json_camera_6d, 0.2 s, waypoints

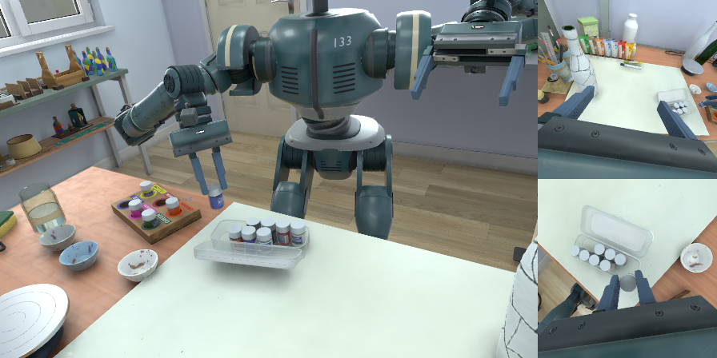R -108 14 775, 26 96 9, -92 27 -27, 27. L 278 -127 582, -44 84 -31, -78 -19 59, 110. Base. Camera 501, -11 -87 -48
{"right": {"position": [-0.108, 0.014, 0.775], "rotation": [0.280, 0.013, -0.960, -0.925, 0.272, -0.266], "gripper": 0.027}, "left": {"position": [0.278, -0.127, 0.582], "rotation": [-0.440, -0.504, -0.744, -0.781, -0.194, 0.593], "gripper": 0.110}, "base": [0.000, 0.000, 0.000]}

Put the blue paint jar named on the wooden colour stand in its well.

{"right": {"position": [-0.198, -0.002, 0.824], "rotation": [0.239, 0.030, -0.970, -0.943, 0.243, -0.225], "gripper": 0.022}, "left": {"position": [0.278, -0.127, 0.582], "rotation": [-0.440, -0.503, -0.744, -0.782, -0.193, 0.593], "gripper": 0.110}, "base": [0.001, 0.000, 0.000]}
